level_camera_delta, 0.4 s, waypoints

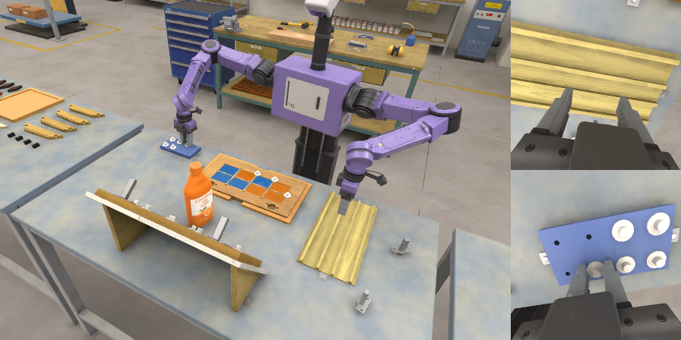R -288 831 1274, 0 100 0, -89 0 46, 25. L 340 757 802, 0 100 0, 46 0 89, 67. Base. Camera 865, 2 61 79, 100 -4 0

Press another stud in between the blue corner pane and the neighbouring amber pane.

R500499500500500500475 L500500500 B500500500
